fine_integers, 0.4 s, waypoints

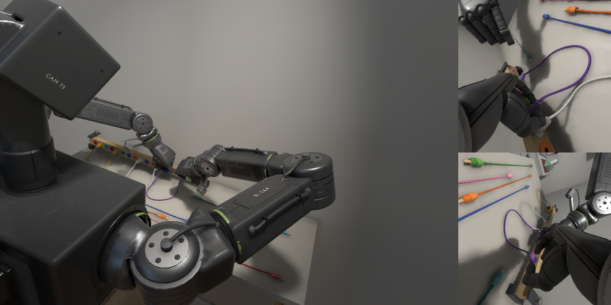R 537 -21 76, 48 4 -87, 0 100 4, 10, tips 14 23 90, 14 56 92, 5 37 63, -8 34 55, -18 33 50. L 590 105 31, 25 10 -96, 0 99 10, 1, tips 16 -29 90, 16 -47 92, 6 -38 53, -8 -37 47, -18 -35 43. Base. Camera -172 -333 647, 84 23 -50, 35 -92 16
53674,-2096,7570,195,26369,551,1029,1421,2327,9050,1439,5553,9165,541,3679,6253,-833,3404,5537,-1784,3273,4974,58959,10527,3105,240,28833,1485,66,1630,-2937,9000,1581,-4743,9154,565,-3784,5303,-833,-3650,4740,-1827,-3538,4292,0,0,0

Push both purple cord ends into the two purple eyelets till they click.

53756,-2070,7520,190,26370,536,1020,1429,2333,9054,1419,5574,9146,539,3676,6206,-835,3407,5553,-1721,3282,4905,58824,10681,3035,259,28622,1347,386,1608,-2652,8996,1553,-4985,9149,565,-3786,5294,-838,-3661,4716,-1800,-3541,4293,1,1,1
